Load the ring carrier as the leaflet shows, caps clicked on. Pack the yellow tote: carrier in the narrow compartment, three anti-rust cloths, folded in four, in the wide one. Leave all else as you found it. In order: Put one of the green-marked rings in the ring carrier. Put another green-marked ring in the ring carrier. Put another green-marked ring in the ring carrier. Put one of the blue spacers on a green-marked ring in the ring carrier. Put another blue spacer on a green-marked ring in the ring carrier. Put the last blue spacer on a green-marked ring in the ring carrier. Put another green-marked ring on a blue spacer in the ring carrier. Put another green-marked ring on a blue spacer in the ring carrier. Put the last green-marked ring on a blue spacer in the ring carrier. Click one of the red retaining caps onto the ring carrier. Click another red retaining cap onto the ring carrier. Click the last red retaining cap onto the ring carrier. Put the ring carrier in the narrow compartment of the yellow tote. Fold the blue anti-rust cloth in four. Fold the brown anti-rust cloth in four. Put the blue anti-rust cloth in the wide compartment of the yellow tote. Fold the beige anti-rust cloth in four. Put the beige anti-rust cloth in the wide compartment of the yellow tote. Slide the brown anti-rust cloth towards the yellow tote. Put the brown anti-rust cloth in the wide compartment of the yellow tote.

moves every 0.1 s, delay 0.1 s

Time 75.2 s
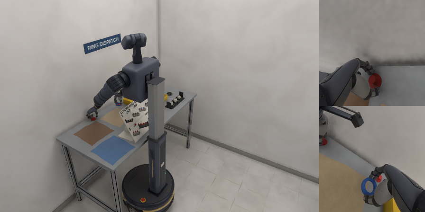C531 R396795746500600500421500562050t515513624i524578625m506579625r490542556l478541551e482712763 L338812707500600500600500503044t515483624i524424625m506423625r490460566l479461560e382724639

hold
Lt500492500i500509500m500508500
Lt500488500i500512500m500511500
Lt500489500i500513500m500512500
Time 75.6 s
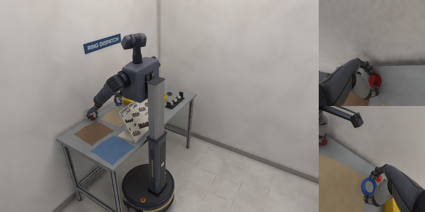C531 R396795746500600500421500562050t515513624i524578625m506579625r490542556l478541551e482712763 L338812707500600500600500503041t515481624i524426626m506425625r490460566l479461560e382724639

Lt500490500i500512500m500512500
Rt500512498i500492499m499496500 Lt500499500i500506500m500502500
Lt500496499i499501499m500501499l500500499
Lt501488497i499503498m500503498r500500497l500500498
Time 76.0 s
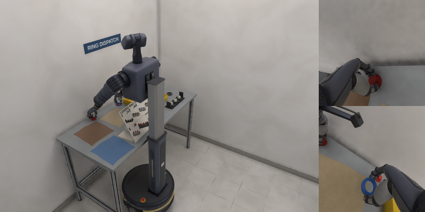C531 R396795746500600500421500562050t515513624i524578625m506579625r490542556l478541551e482712763 L338812707500600500600500503022t515474625i524439626m506436626r490460566l479461560e382724639

Lt502482495i499506497m500507497l501500497
Lt502483495i499508497r500500497
Lt502482494i498510497m500510496r500500497l501499497
Lt501483495r500500497
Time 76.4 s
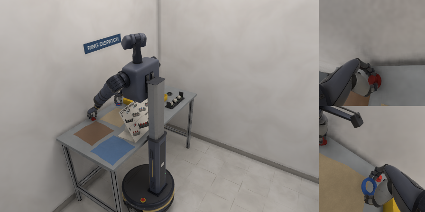C531 R396795746500600500421500562050t514513624i525578625m506580625r490542556l478541551e482712763 L338812707500600500600500503020t515471624i524438625m506435625r490460563l479461557e382724639

Lr500500497l500500498
Lr500500497l500500498
R500498500 L500497500
R500495499500499500500 L500492500t502483495r500499497l500499498
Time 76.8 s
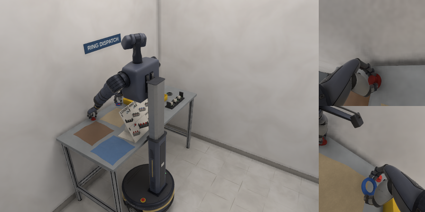C531 R396795746500600500421500562050t514513624i525578625m506580625r490542556l478541551e482712763 L338812707500600500600500503020t515471624i524438625m507435625r490460560l479460554e382724639

R499491499500498501500 L500485499
R499486498500498501500 L501478499
R499481497501497501500t502512499 L501471495501502501500r500499499l500499499
R499477496501496501500e502487507 L503465488501506501500
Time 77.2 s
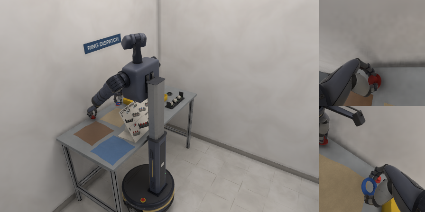C531 R396791746499600500420499560050t514513624i525578625m506580625r490542556l478541551e483710764 L338806706500600500600500503020t515471624i524438625m507435625r490459557l479459552e378724635

R499473495501495501500 L504461481501511501500
R498468494501495502500 L504459476501514502500r499499499l500500499e469487453
R498466494501494502500 L505458473501516502500e471484453
R498464494501494502500 L506458473500516502500e475481454
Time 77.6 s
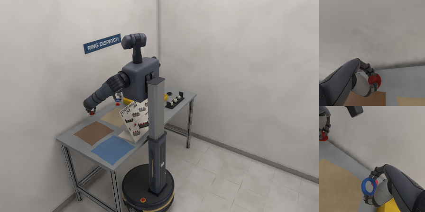C531 R395780744497600502416496555050t515513624i525578625m506579625r490542556l478541551e484704767 L340790700497600502599503489020t515471624i524438625m507435625r490458556l478458551e366721617

R498463495501494502500 L505459474500516502500e479480456
R498463495501494502500 L505459474501516502500e482478457
R498463495501493502500 L505458474501516502500e485476458
R498463494501493502500 L505458473500516502500e488474459
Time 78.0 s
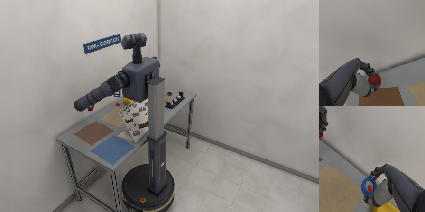C531 R394764742493600503412493547050t515513624i525578625m506579625r490542556l478541551e487697769 L342772688494600504594507466020t515471624i524438625m507435625r490458556l478458551e357712598

R498464494501494502500 L505458473500516502500e490472459
R498465495501494502500 L504458474501516502500
R499468495500495502500 L504460475501516502500
R499472495500495501500 L505462477501515502500
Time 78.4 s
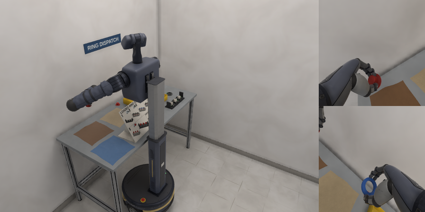C531 R393748739490599504408489538050t515513624i525578625m506579625r490542556l478541551e489691772 L344754677492599507583511446020t515471624i524438625m507435625r490458556l478458551e353701581

R499476497501496501500 L504466479501513501500
R499481498501497501500 L503472483501511501500
R499486498500497501500 L502480487500508501500
R499490498 L501486491500505500500
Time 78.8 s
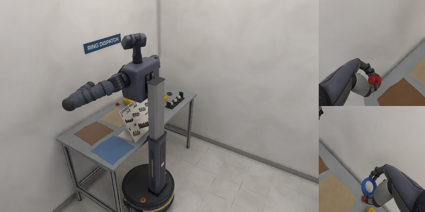C531 R393738738488599504406487532050t515513624i525578625m506579625r490542556l478541551e489687773 L346739668490599510571514430020t515471624i524438625m507435625r490458556l478458551e354691566

R499494500 L501491495500503500500
Lt503483495r500499500
R500499500
hold
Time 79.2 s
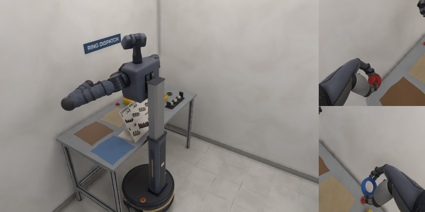C531 R392735737487599504406487530050t515513624i525578625m506579625r490542556l478541551e490686773 L347735665490599511567514427020t515471624i524438625m507435625r490457556l478458551e355688562

hold
B500500502
B499500506
B497500513
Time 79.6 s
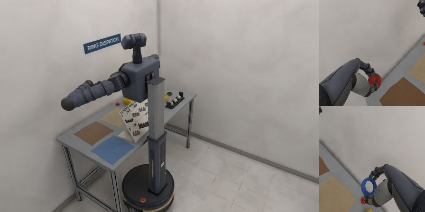C531 R392735737487599504406487530050t515513624i525578625m506579625r490542556l478541551e489686773 L346735665490599511567514427020t516471624i524438625m507436625r490457556l478458551e355688562

B495500521
B493500528
R500500498i498492499m501496499 B492500534
L500500498 B491500540
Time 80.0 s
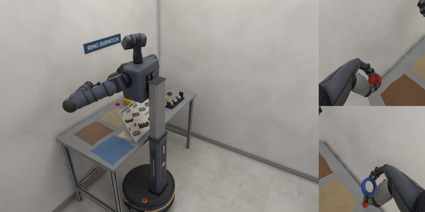C531 R388735732487599503404487525050t515513624i525578625m506579625r490542556l478541551e483686773 L346735658490599510571514431020t516471624i524438625m507436625r490457556l478458551e361688554

B489500546
R500500500500499500500 L500500499 B488499552
R500499499 B487499558
B485499563
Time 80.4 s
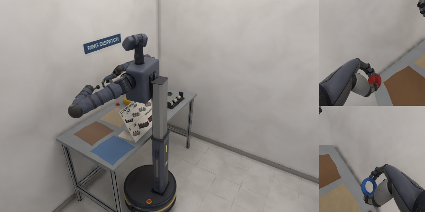C531 R380735717487599501402487511050t515513624i524578625m507579625r490542556l478541551e469686771 L348735638489599508579514441020t516471624i524438625m507436625r490457556l478458551e377688538

B484499567
B483499571
B482499575
B482499578
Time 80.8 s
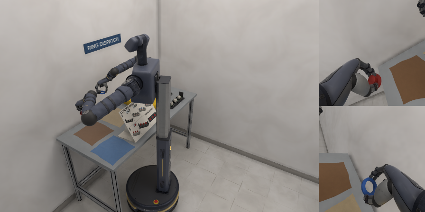C531 R371735694487599498401487491050t515513624i524578625m507579625r490542556l478541551e448686764 L356735610487599506590514458020t516471624i524438625m507436625r490457556l478458551e404688518

B482499581
B481498583
B480498585
L501499499 B480498585
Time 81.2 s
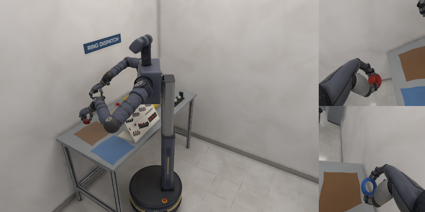C531 R367735664488599495406487468050t515513624i524578625m507579625r490542556l478541551e425686751 L373735579486599503597514481020t516471624i524438625m507436625r490457556l478458551e442688501

R501499500500500501500 B480498584
B480498584
Lt501483495i499508498 B480498583
L500500501 B480498582
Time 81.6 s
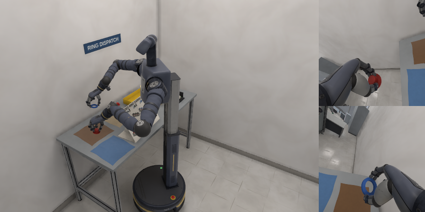C531 R371735633488599492418486445050t515513624i524578625m507579625r490542556l478541551e405686731 L399735552486599499599514506020t516471624i524438625m507436625r490457556l478458551e485688494

B481498580
R501500501 B482498578
B483498575
B483499571
